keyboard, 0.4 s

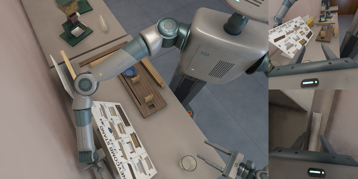R -193 1110 29, 8 99 -11, -84 1 -55, 66. L 368 914 90, -74 40 54, 59 1 81, 73. Base. Camera 1178, 1 91 42, 100 -1 0

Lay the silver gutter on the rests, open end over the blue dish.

R> a2 f34 s2
